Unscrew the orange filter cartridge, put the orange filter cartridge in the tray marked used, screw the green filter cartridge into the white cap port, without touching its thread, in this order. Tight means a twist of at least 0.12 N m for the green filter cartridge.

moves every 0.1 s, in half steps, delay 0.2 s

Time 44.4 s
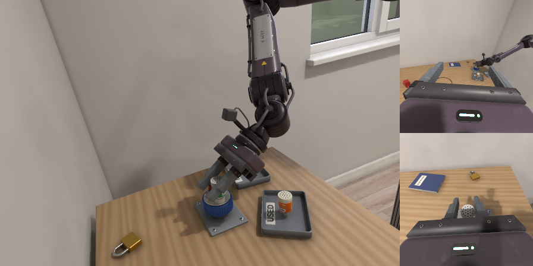C525 R490587360427555460452500588036e541495447 L630511294402508519518492598110e761526323

R537496515500462500500e519490540 L504498501
R520496511498462500500
R503498505500464500500
R496498501500472502500
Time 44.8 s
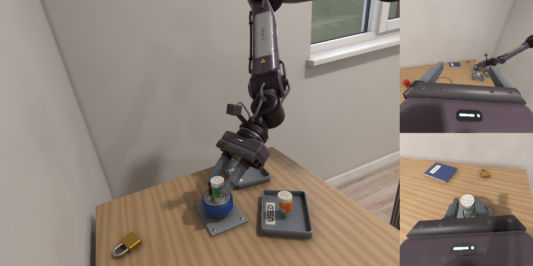C525 R495587362439555442431500573036e546492455 L630511294402507519518492598110e761526323

R496496499500482500500
R500498502500490500500 L504500501
R500498502
hold
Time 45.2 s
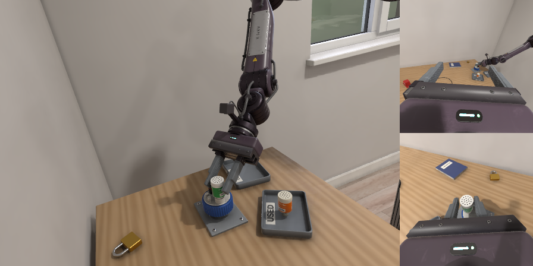C525 R494587362449555434421500561036e546491456 L630511294402507519518492598110e761526322

hold
R502498500500502500493
hold
hold
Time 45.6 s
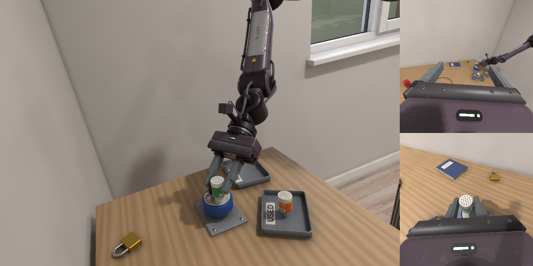C525 R494587362448555434421500561036e546491456 L631511294402507519518492598110e761526323

hold
R503496503500500500493 L503498503
hold
R501496502500502500493
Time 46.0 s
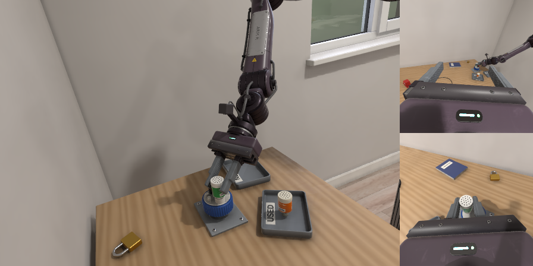C525 R494587362448555434421500561029e546491456 L631511294402507519518492598110e761526323

R501496502500514500500
R499496504500530500500
R499496504500538500500
R499496504500538500500
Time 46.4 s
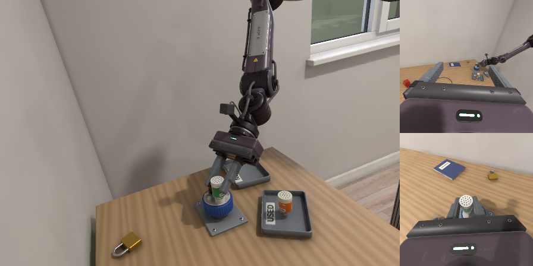C525 R494587362442555440428500570029e546492455 L631511294402507519518492598110e761526323

R499496504498536500500
R499496504498536501500
R501498504500538500500
R501498504500538500500
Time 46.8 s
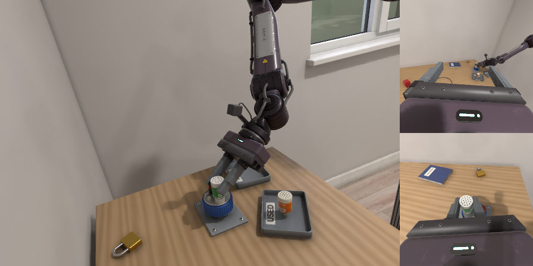C525 R493587363427554458450500587029e543494450 L631511294402507519518492598110e761526323

R501498504500532500500
R503498505500524500500
R503498503500514500500
hold
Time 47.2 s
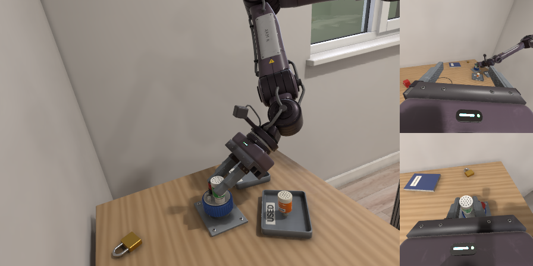C525 R493587363420555476472500596029e541497445 L630511294402507519518492598110e761526323

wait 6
R504498501500500500521
hold
hold
hold
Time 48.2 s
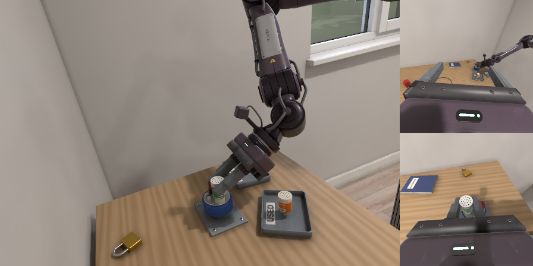C525 R493587363419555478473499596029e540497444 L631511294402508519518492598110e761526323

hold
hold
R507494504
R519486507
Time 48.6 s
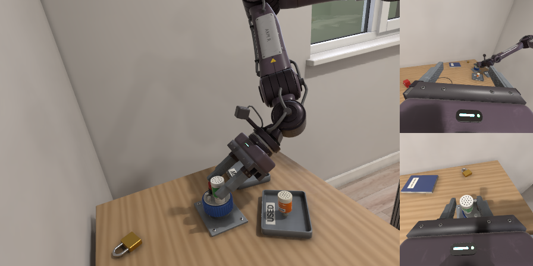C525 R493587363419555478473499596050e540497444 L631511294402507519518492598110e761526323

R531474510
R540462512
R546454515
R550450514
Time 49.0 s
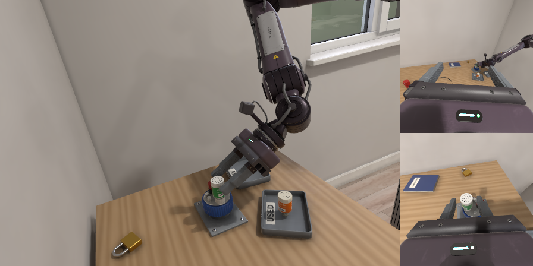C525 R498583364419555478473500596050e542495448 L630511294402507519518492598110e761526323

R550448514e519496533
R546452515
R534462510
R523478508
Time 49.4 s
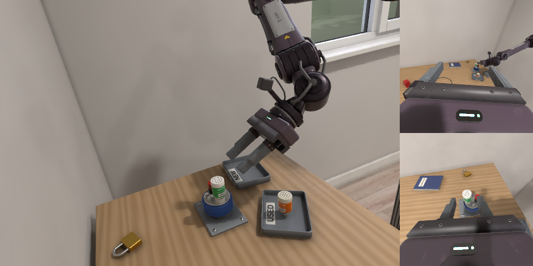C525 R508572367419555478473500596050e546494456 L631511294402507519518492598110e761526323

R513488505
hold
hold
hold
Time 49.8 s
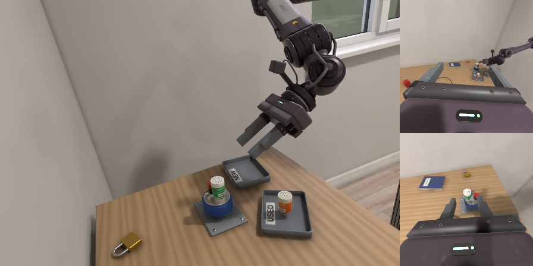C525 R513567368419555478473499596050e547494458 L631511294402507519518492598110e761526323

hold
hold
hold
R500500502
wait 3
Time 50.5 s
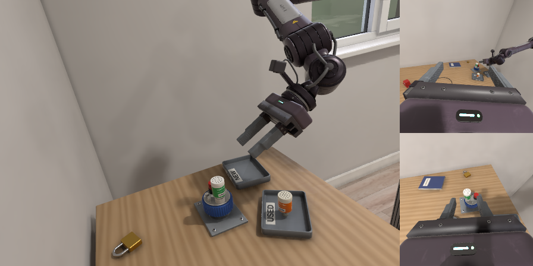C525 R512567368419555478473499596050e547494458 L631511294402507519518492598110e761526323

hold
hold
R501500504
hold
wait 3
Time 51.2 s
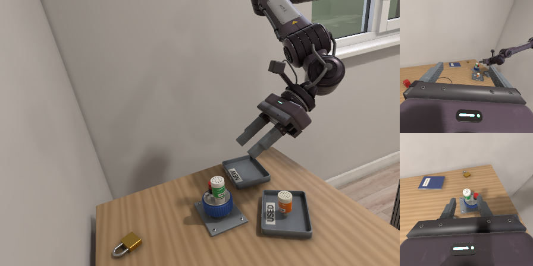C525 R512568369419555478473499596050e547494458 L631511294402507519518492598110e761526323

hold
hold
hold
hold
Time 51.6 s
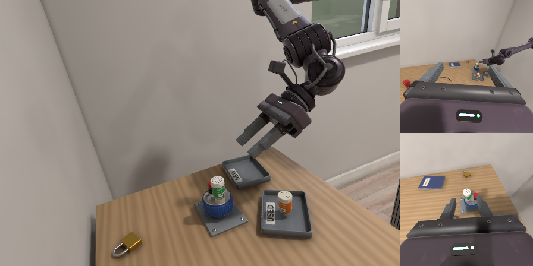C525 R512568369419555478473499596050e547494458 L631511294402507519518492598110e761526323

hold
hold
hold
hold
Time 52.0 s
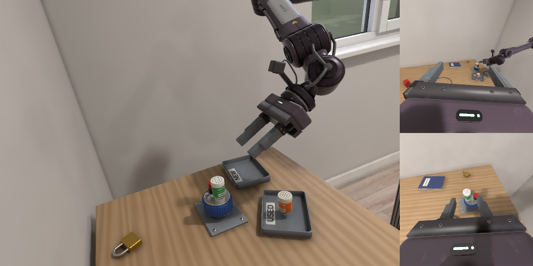C525 R512568369419555478473499596050e547494458 L631511294402507519518492598110e761526323

done
